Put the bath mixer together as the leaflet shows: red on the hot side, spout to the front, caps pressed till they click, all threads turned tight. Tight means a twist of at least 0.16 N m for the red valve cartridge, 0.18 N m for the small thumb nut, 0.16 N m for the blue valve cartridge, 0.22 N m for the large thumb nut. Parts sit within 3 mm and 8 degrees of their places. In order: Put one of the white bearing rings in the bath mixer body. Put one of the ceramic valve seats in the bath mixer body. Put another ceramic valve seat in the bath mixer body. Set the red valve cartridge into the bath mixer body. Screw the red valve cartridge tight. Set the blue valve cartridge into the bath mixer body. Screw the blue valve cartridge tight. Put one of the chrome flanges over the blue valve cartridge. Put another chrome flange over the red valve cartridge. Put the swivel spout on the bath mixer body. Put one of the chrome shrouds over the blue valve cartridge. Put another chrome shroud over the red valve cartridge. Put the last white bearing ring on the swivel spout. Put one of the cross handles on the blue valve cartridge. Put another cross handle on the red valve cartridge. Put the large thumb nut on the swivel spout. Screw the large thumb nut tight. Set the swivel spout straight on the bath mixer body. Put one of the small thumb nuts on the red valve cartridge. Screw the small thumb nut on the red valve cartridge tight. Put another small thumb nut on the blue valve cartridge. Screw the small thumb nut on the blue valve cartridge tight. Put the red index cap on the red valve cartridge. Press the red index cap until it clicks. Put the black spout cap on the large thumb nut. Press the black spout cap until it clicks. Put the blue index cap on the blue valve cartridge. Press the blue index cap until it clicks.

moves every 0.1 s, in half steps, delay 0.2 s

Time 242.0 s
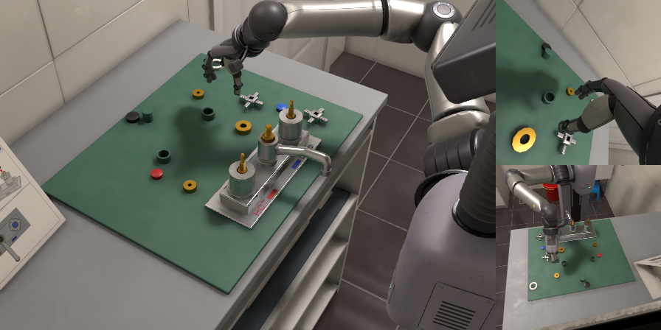C544 R491682497501600499425501566056t512505605i520573605m506574605r491534555e583638475

R480522623
R481522619502504502500
R483524601
R487528575
R490524543
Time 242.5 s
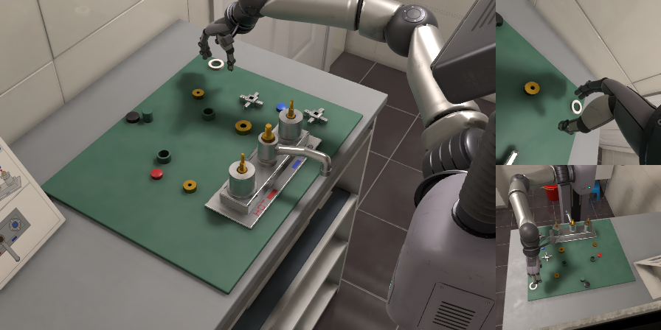C544 R488688524501600499426501567056t512505605i520573605m506574605r491534555e570641474

R496514519
hold
R500498498500500500500
hold
hold
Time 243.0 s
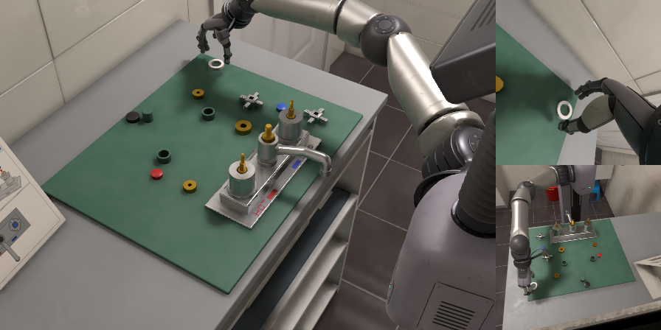C544 R486692532500600500426500568056t512505605i520573605m506574605r491534555e564644473

R498498498
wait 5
R502496498
hold
hold
hold
R503512497t500502500i500498500m500498500
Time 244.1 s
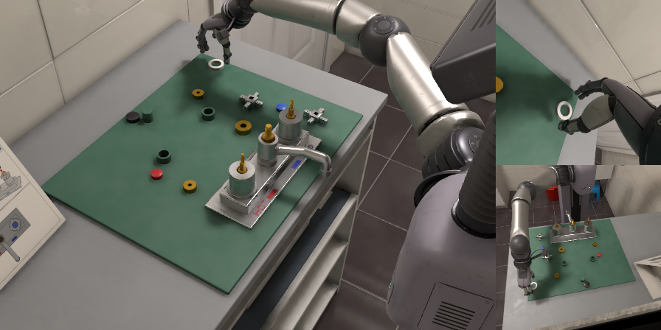C544 R486691532500600500426500567056t512505605i520573605m506574605r491534555e564644473

R503528497t500504500i500497500
R502534498t500502500i500499500
R500528498t500505500i500497500m500497500
R500516498t500499500i501500500m500499500
Rt500499500
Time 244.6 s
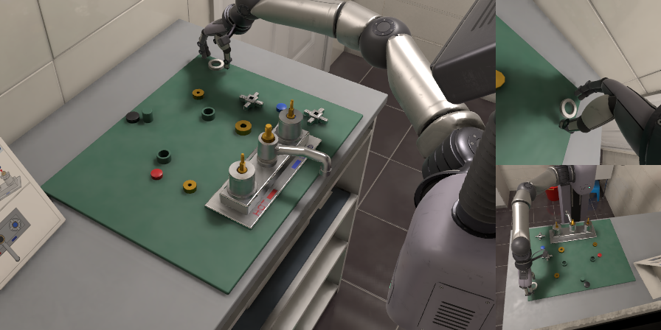C544 R486696532500600500426500568051t513508605i520571605m505571605r491534555e564646473

Ri500501500m500501500
hold
Rm500501500
Rt500503500i500496500m500496500
Rt500511500i500488500m500488500
Ri500488500
Rt500511500i500490500m500489500
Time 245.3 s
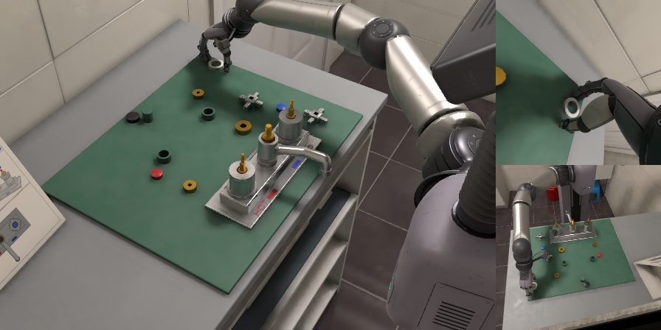C544 R486697532500600500426500567045t512510605i520567605m506568605r491534555e564646473

Rt500504500
Rt500502499i500499499m500499499
Rt501508498i499497499m500496498r500500498
Rt501514497i499495499m499494498
Rt501514497i499494499r500500497
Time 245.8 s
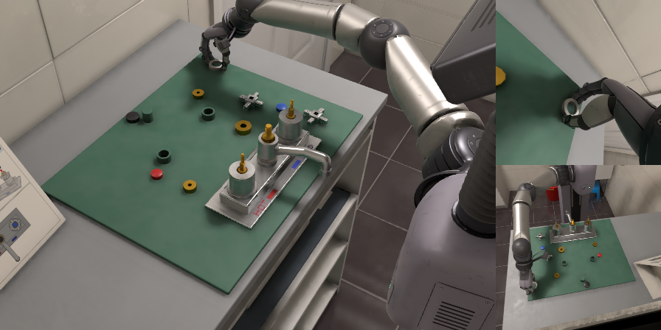C544 R486698532500600500426500567031t513516604i520560605m506560605r491534554e564646473

R500492498t501515497i499492499m500493498
R500486498t501512498i499493499r500500498
R500478498t501509498i500494499m500494498r500500498
R501472496r500500498
R501468496t501510498r500500498
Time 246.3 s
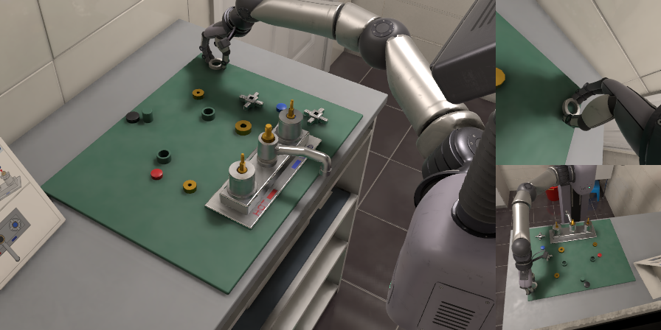C544 R486695532500600500426500568030t513517604i520559605m505559605r491534551e564645473

R500468498i499495499m500495499r500501498
R500474498
hold
Rr500501498
hold
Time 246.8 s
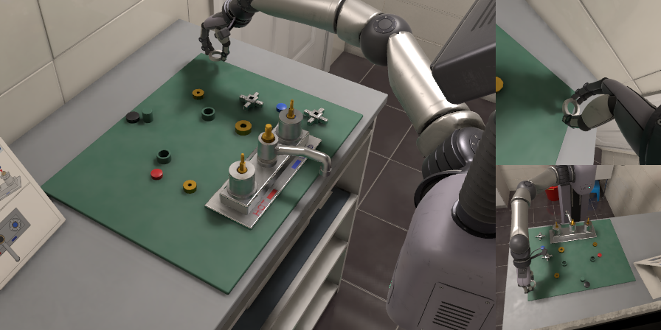C544 R486691532500600500426500567030t513517604i520559605m505559605r491535549e564643473

hold
R508488475500502500500
R515476450500506500500e555482511
R527464416502510500500e585476513
R534458395502514500500
R538458379500514500500t501513498i499494499m500494498r500501500
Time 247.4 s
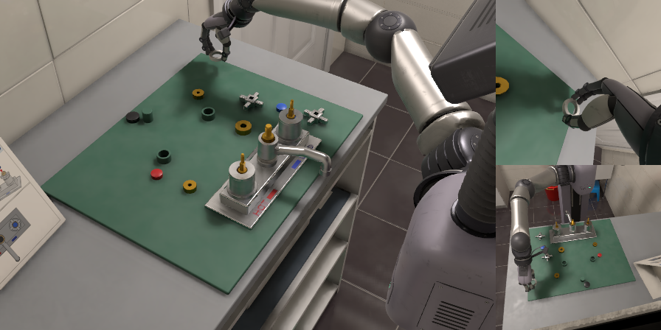C544 R488688526500600500428500570030t513517604i520559605m505559605r491536547e572641474

R539458374498516500500t501514497i499493498m500493498
R539458374498516500500t501515497
R539458374498516500500
R539458374500516500500
R540458372498516498500e525494498
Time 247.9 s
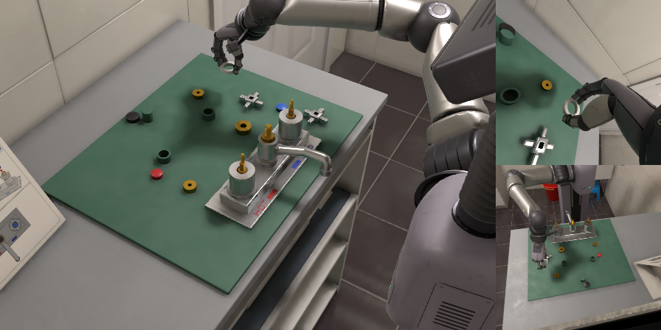C544 R496680502499600500436500577029t513517604i520559605m506559605r491536547e587638475

R540458372498516498500e513490497
R539458374498516498500
R539460374498514498500
R539460374498514498500
R537460375498514498500
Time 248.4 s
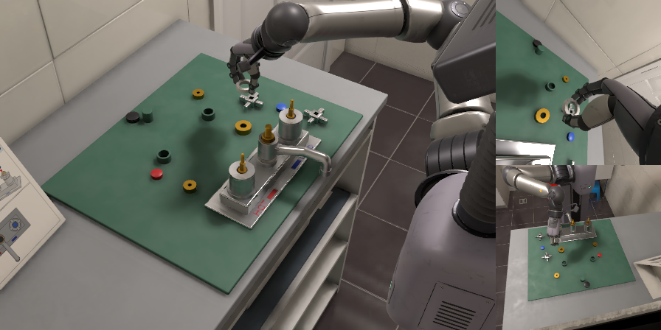C544 R504671475499600500445499584029t512517604i520558605m506559605r491536547e591635474

R535464381498516498500
R529476400498512498500
R524488423498510498500
R515498454
Rt501512498i499494499
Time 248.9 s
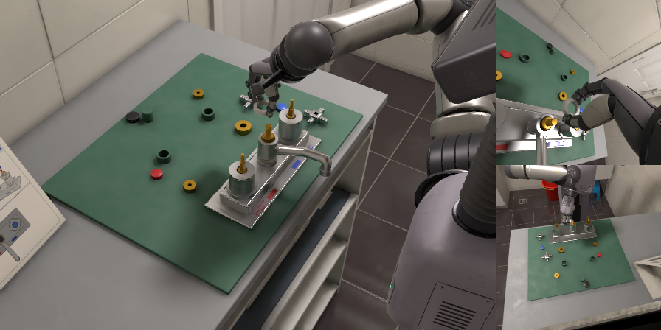C544 R512664449499600500455499589029t512517604i520558605m506559605r491536547e587625470

Rt500510498i500495499m500495498
hold
hold
hold
hold
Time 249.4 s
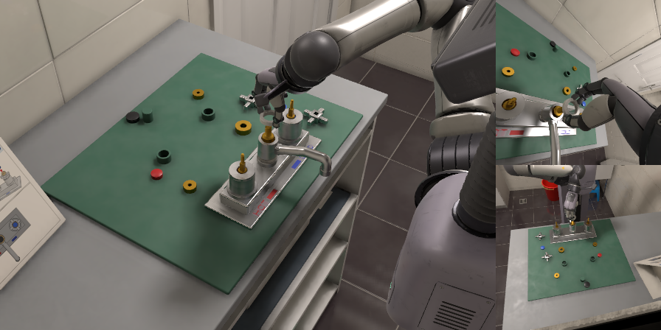C544 R513664447500600500456500590030t512517604i520558605m506559605r491536547e586623469

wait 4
R498500498t502510498i499495499
R497500497
hold
hold
hold
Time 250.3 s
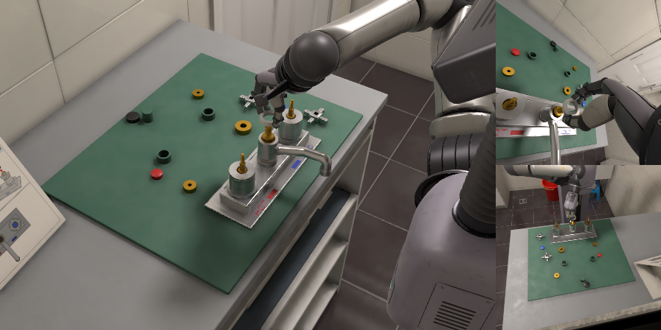C544 R513664447500600500456500590030t513517604i520558605m506559605r491536547e585623469

R498508498
R498520498502500500500
R498536498
R498542498e494518509
R498540500
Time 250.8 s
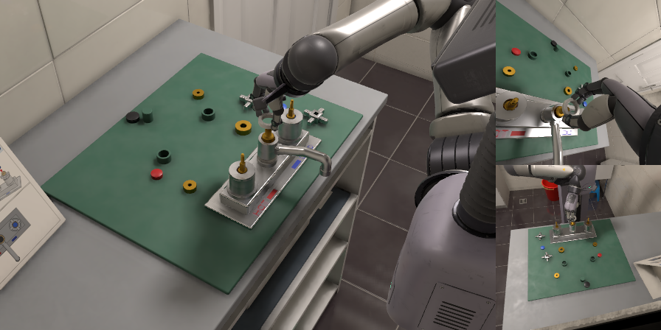C544 R512667447500600500456500590030t513517604i520558605m506559605r491536547e585624469

R498532498
R500522498
R500518498
hold
hold
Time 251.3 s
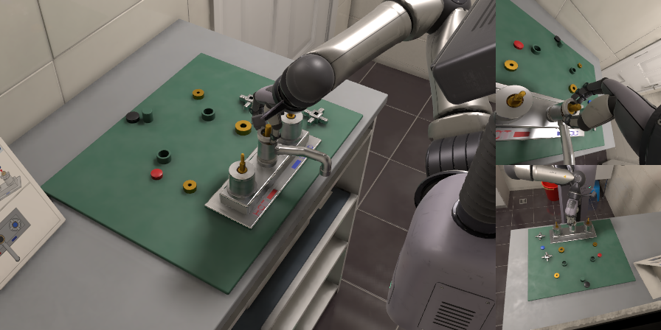C544 R512674447500600500456500590030t513516604i520558605m506559605r491536547e584626471

hold
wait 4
Rt500505500i500497500m500498500
Rt501500500i500499500m500499500
R498500498t500499500i500502500m500501500
Rt500498500i500503500m500503500
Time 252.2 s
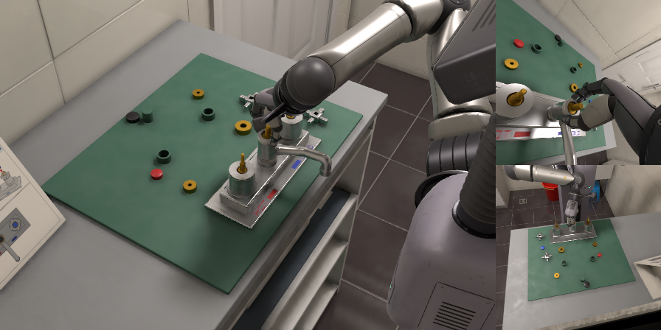C544 R512675447500600500456500590031t513515605i520559605m506559605r491536547e584627471

Rt500497500i500504500m500504500
Rt500492500i500509500m500509500r500499502
Rt500492500i500511500m500511500r500499504
Rr500499504
Rr500499505
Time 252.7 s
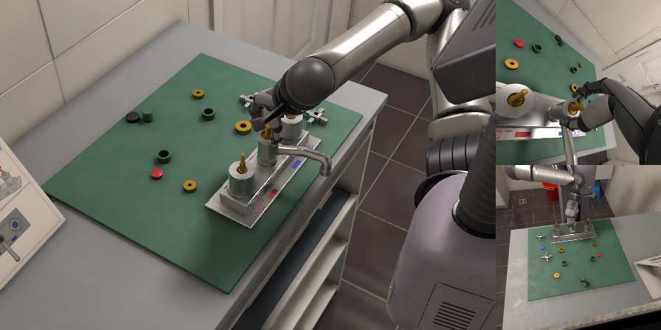C544 R512675447500600500456500590050t512508605i520569606m506570605r491535550e584627471

Rr500499504
R505488505500494500500r500499504
R513470515500484500500
R528464539500462500500
R546476566500434500500
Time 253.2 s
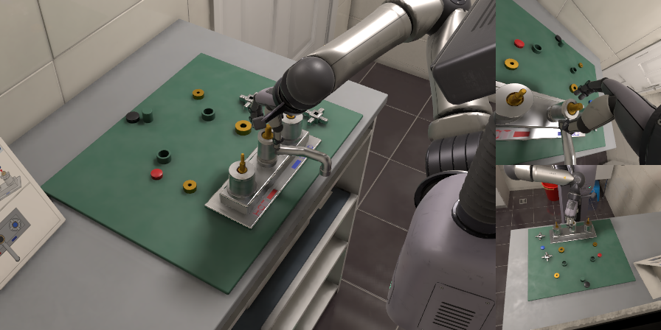C544 R513673448500600500453500588054t512506604i520572605m506573605r491534555e586628471

R562498590500410500500
R569518602500398500500e623712489
R571534604502396500500e599690463
R571548602502398500500
R568560598502402500500
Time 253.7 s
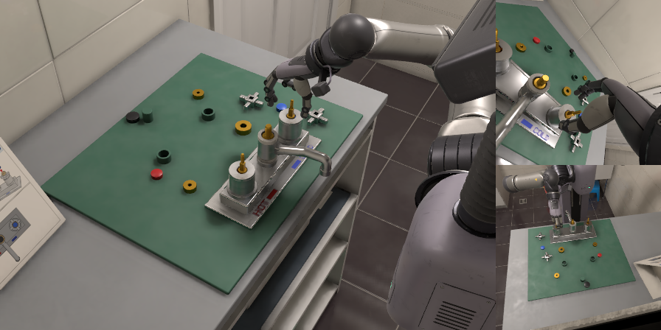C544 R525673466500600499410501544054t512506604i520572605m506573605r491534555e611663472

R562570590502410500500
R551572573502426500500
R536566551502446500500
R520548529502468500500
R508526512502484498500
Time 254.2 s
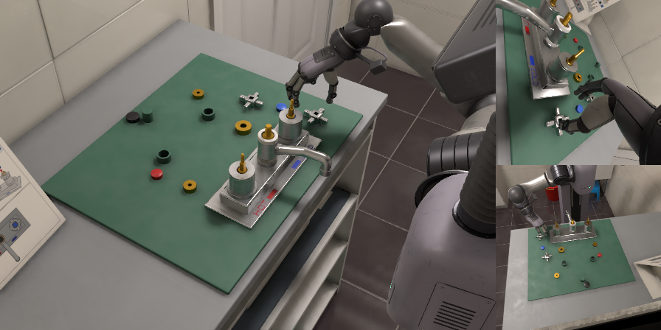C544 R538688485499600499402499481054t512506604i520572605m506573605r491534555e619680464

hold
hold
hold
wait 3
R500516500
R500534500
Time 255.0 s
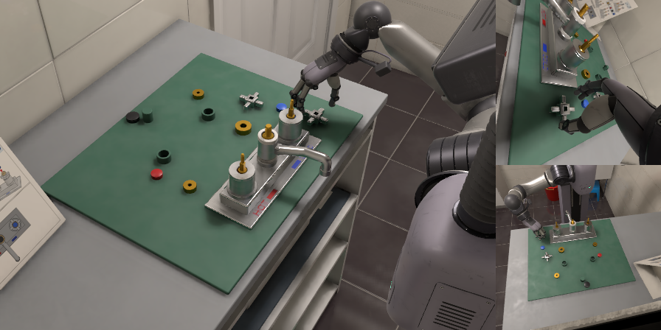C544 R539690486500600500403500477054t512506604i520572605m506573605r491534555e619680464

R500540500e505522487
R498534500502502500500
R498518498
hold
R498500498500500500500
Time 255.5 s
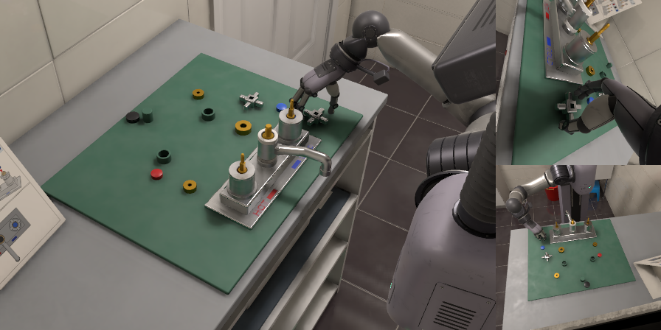C544 R539697486500600500402500478054t512506604i520572605m506573605r491534555e620683462

hold
hold
Rt500504500i500496500m499496500
Rt500512500i500488500m499488500
Rt500512500m500488500
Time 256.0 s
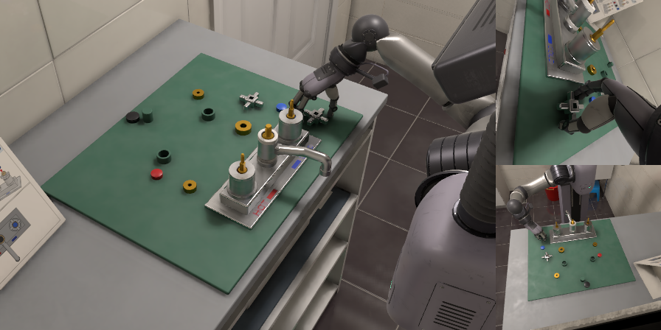C544 R539697486500600500402500478053t512506605i520571605m506572605r491534555e620683462

Rt500511500i499488500m500488500
Rt500510500i499494500m500489500
Rt500509500i500494500m500495500
Rt500501499i500498499m500499499
Rt501507498i500496499m500497498r500500498
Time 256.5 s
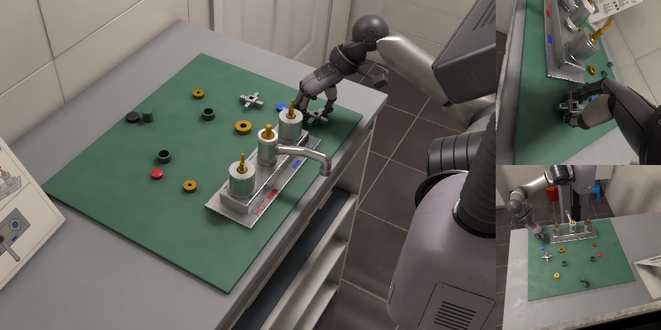C544 R539697486500600500402500478027t513518605i520558606m505558606r491534555e620683462

Rt501511497i499494498m500495497
Rt501509498i499496499m500496498r500500497
Rt501510498i499494499m499494499
R500494498i500495499m499494499r500500498
R500488498r500500498
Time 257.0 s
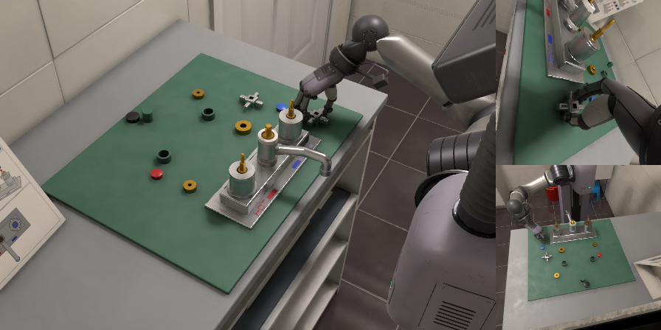C544 R539697486500600500402500478026t513519604i519557605m506558605r491534553e620683462

R500478498
R498472498t500510498r500500498
R498468500
R498468500r500501498
R498474498
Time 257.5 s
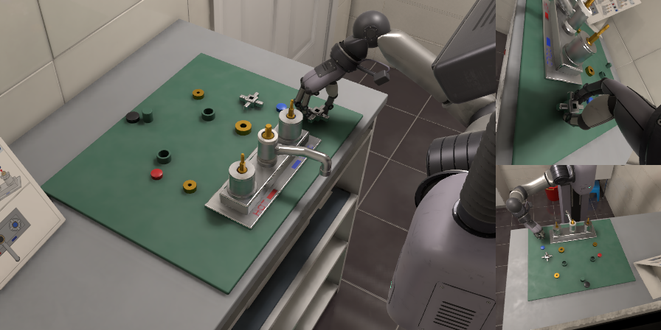C544 R539694486500600500402500478025t513519604i520556605m505558605r491534550e620682463

Rt500512497i500495499m500494498r500501498
Rt500514497i500494499m500493498
R500498500t501515496m499492497r500501498
hold
R498496498m499492497
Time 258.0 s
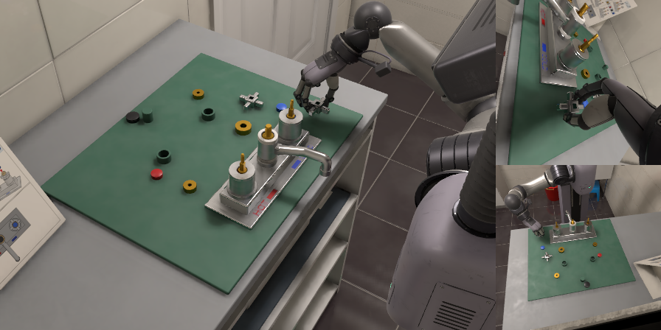C544 R539690486500600500402500478025t512519604i520556606m506558605r491536547e619680464

R492480490500498500500t501514497i499493498
R484460480500496500500
R475436466500492500500
R468418454500488500500
R461408446500486500500
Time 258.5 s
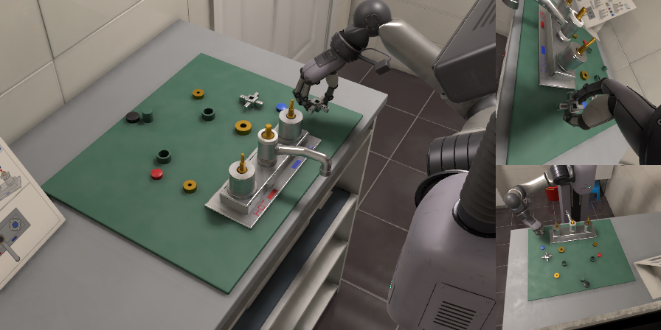C544 R537685483500600500403500476025t512519604i519556605m505557605r491536547e618677466

R456406443500486500500
R453414438500486500500
R453428436500486500500
R458452441500486500500
R466476453500490500500
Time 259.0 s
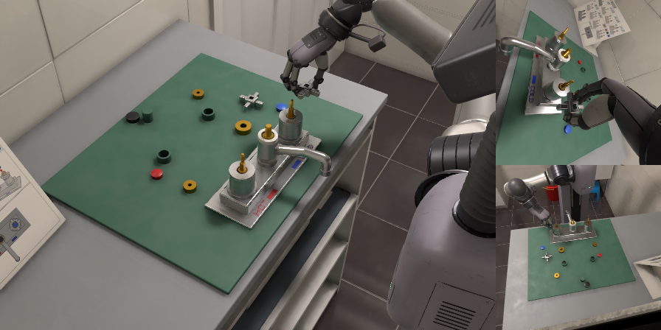C544 R528666471500600501406500466025t512519604i519556605m505557605r491536547e610662472

R478492470
hold
R497500495500498502500
hold
hold
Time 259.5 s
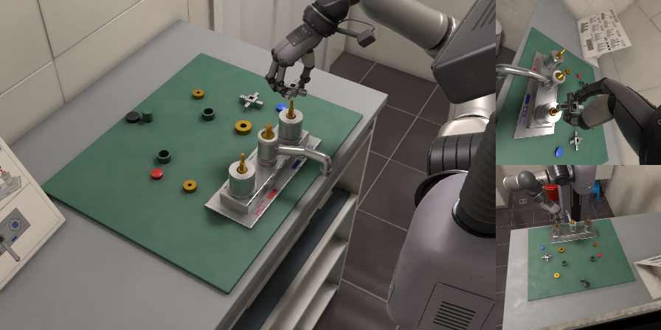C544 R523664465500600501408500462025t512519604i519556605m505557605r491536547e607656474

hold
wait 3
R500506498
R500514498
R500520498500500498500
R500518498
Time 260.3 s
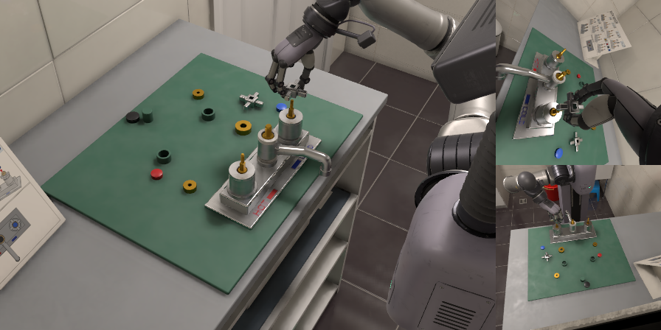C544 R523665465499600500408500461025t512519604i519556605m505557605r491536547e608657473

R498516498
R498514498
R498510498
hold
hold
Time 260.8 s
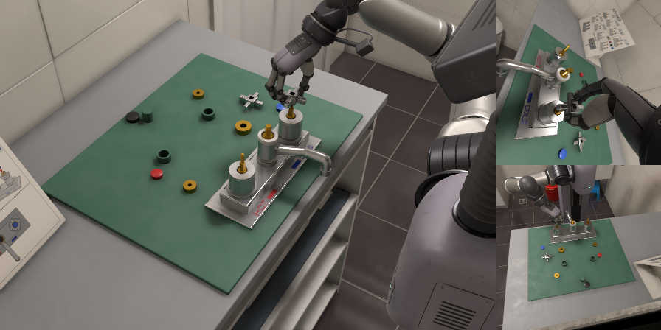C544 R523669465500600500408500461025t512519604i519556605m505557605r491536547e609659473

hold
hold
R500498498
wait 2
R500506498
R498514498
R498520498i500494498
R498518498
R500516498
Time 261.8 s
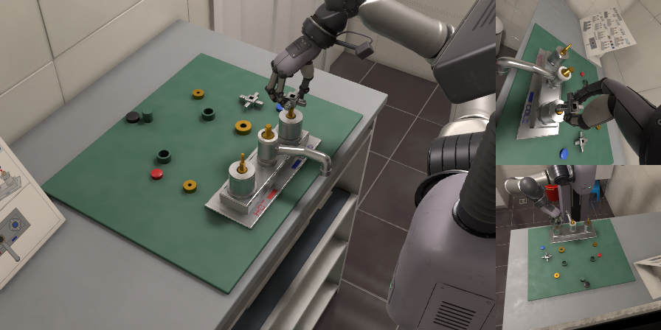C544 R523671465500600501408500461025t512519604i519556605m505557605r491536547e609660473

R500514498500502500500
R500510498
hold
hold
hold
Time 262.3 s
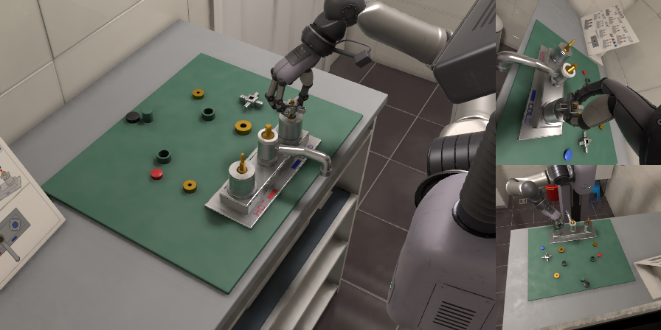C544 R523674465500600500408500462025t512519604i520556605m505557605r491536547e610662472

hold
hold
hold
R498506498
R498514498500498500500
R498514498
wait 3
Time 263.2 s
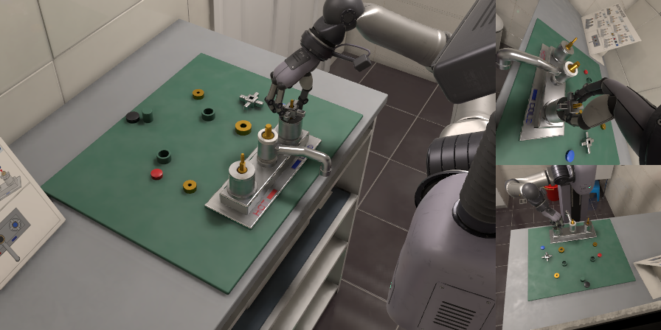C544 R523676465500600500408500461025t512519604i520556605m505557605r491536547e610663472

Rt500511497i500496499m499494498
R500498500t500504500i500499500m500498500
Rt500499500i500501500m500501500
Rt500498500i500502500m500502500
Rt500497500i500503500m500503500
Rt500496500i500504500m500504500
Rt500489500i500514500m500513500r500499504
R498500498i500514500
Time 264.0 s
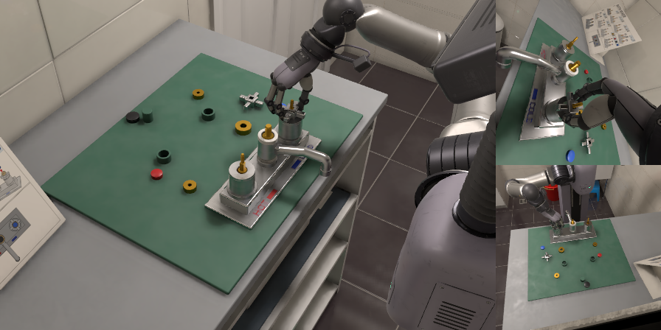C544 R523676465500600500408500461031t512516605i520559605m506560606r491536547e611663472

Ri500510500r500500505
Rr500499505
hold
Rr500499503
R500494500
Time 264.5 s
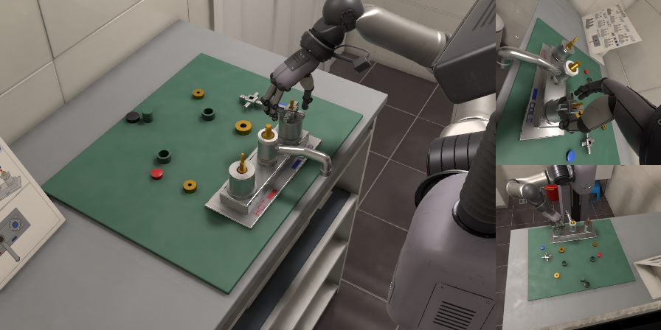C544 R523676465500600500408500461054t512506605i520572605m506573606r491534554e611663472

R494476507
R487460520
R470476551500502500500
R455508582
R444542602500504500500
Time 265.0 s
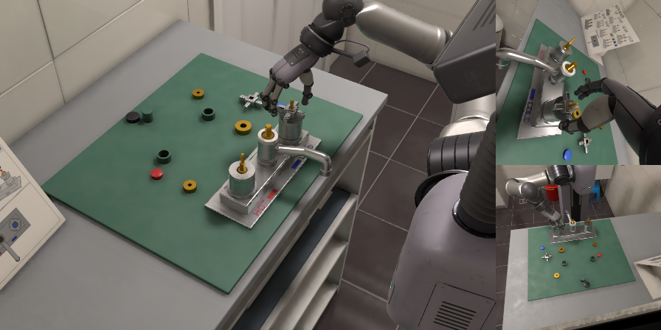C544 R521672469500600500408500461054t512506605i520572605m506573606r491534555e608658473

R442558610500504500500
R443566606
R446566601502504500500
R457562579
R471554555
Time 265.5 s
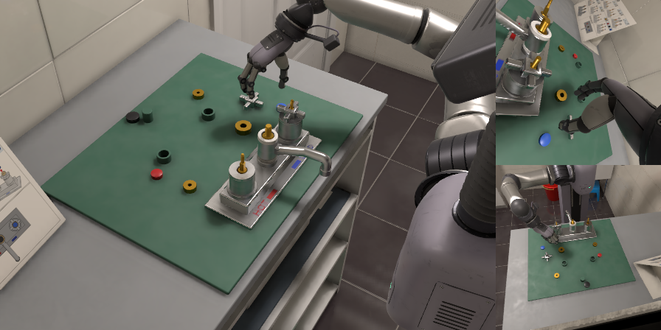C544 R510682489501600499407500463054t512506605i520572605m506573606r491534555e598647476

R486534527
hold
hold
R500500498
hold
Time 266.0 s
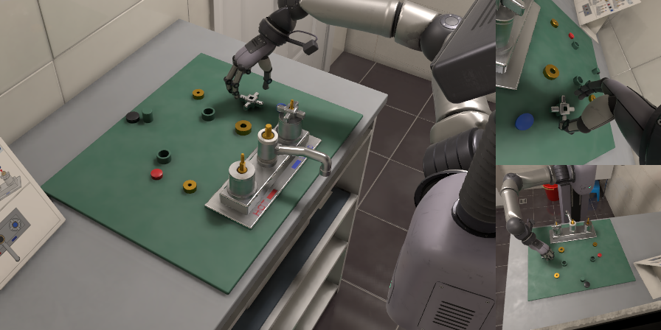C544 R506690498500600500407500464054t512506605i520572605m506573606r491534555e592645476

hold
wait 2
R498516498
R498532498
R500538498
R500532498
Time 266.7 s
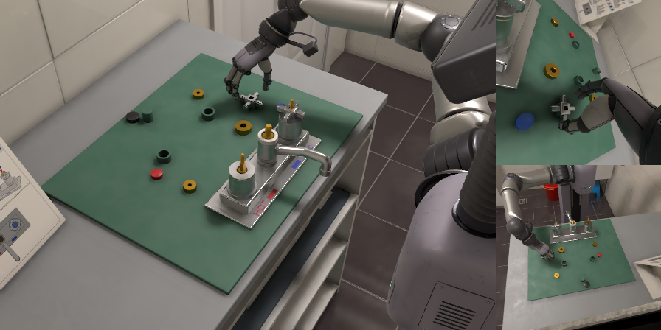C544 R505693498500600500407500464054t512506605i520572605m506573606r491534555e592646476

R500518498
hold
hold
hold
Rt500504500i500496500m500496500
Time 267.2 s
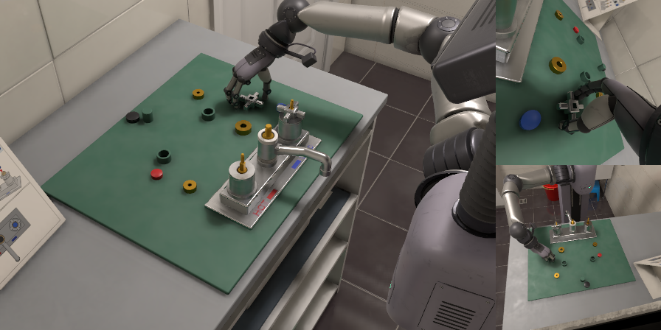C544 R505697498500600500407500464054t512506605i520572605m506573606r491534555e592647476

Rt500512500i500488500m500488500
Rm500488500
Rt500511500i500488500m500487500
Rt500510500i500492500m500492500
Rt500509500m500494500
Rt500501499i500498499m500498499
Rt501507498i500496499m499495498r500500499
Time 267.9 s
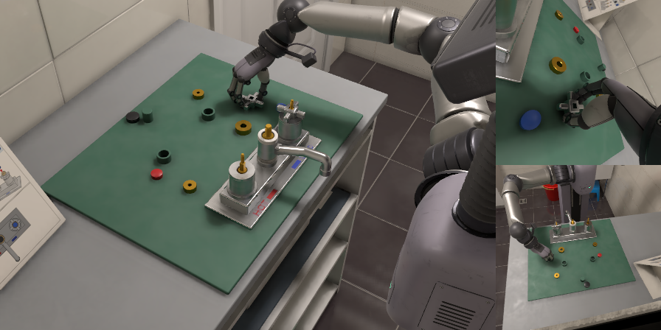C544 R505697498500600500407500464027t512518605i520558606m506558606r491534555e592647476

Rt501511497i499494498m499493497r500500498
Rt501510498i500496499m499495498
Rt501511498i500494499m500493498r500500498
R500492498r500500498
R500486498r500500498
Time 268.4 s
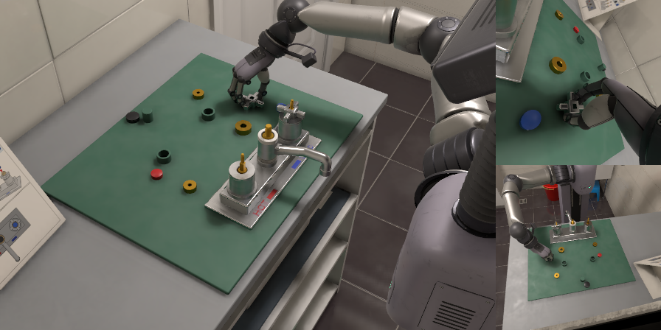C544 R505697498500600500407500464026t513519605i520557605m505557605r491534553e592647476

R500478498
R498472498m499494498r500500498
R498466498
R498464498t501512497r500500498
R501474496t501514497m499493498r500501498
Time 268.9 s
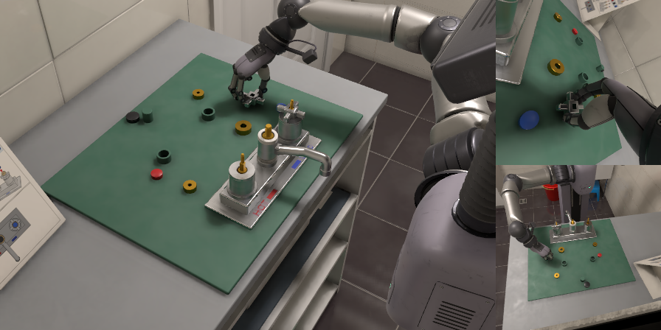C544 R505693498500600500407500464025t513518605i520556605m506557606r491534550e592646476

Rt501515496i499494498
Rt501516496i499493498m500492497r500501498
R500498498
Rt501515496r500501499
R499496496m499492497
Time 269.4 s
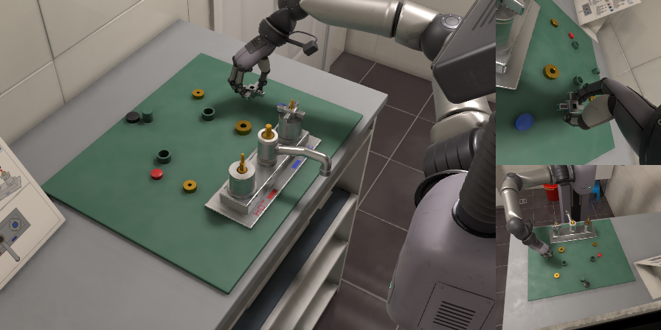C544 R505690498500600500407500464025t513519604i520556605m506557606r491535547e592645476

R499484479
R497470458e519508498
R496456427
R493450406
R490444391
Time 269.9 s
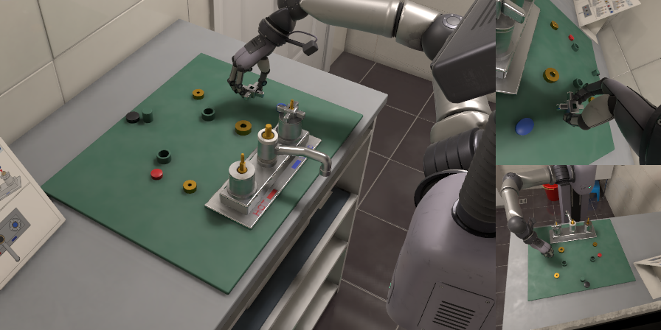C544 R505688494500600500407500464024t513519604i520556605m506557606r491536547e594646476

R491442385500498500500
R492442383
R492442383
R492442383
R492444383498498500500
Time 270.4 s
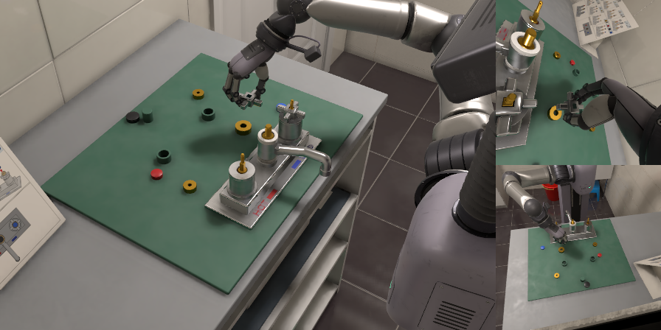C544 R503676471500600501407500463024t513519604i520556605m506557606r491536547e596643475

R490450381
R490458381
R490464381500498502500
R491474385e470456487
R493486404e472466489
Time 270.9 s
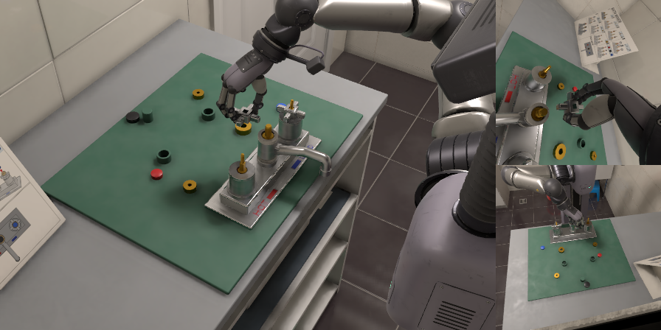C544 R501665446500600500407501463024t513519604i520556605m506557606r491536547e592634473

R496498429498498500500
R497502460
R498502481
hold
hold
